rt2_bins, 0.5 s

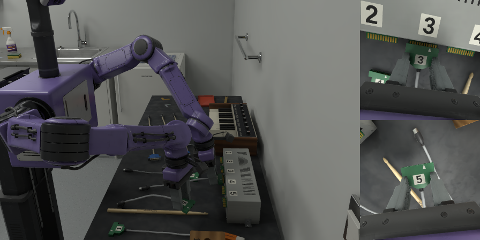R 482 -177 99, 8 -3 -100, -37 -93 0, 39. L 572 30 57, 24 1 -97, 3 -100 -1, 39. Base. Camera 578 -1023 707, -10 92 -38, 99 11 -2

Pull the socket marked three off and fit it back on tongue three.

0 128 128 128 128 128 128 254 121 127 128 128 128 128 255 128 128 128
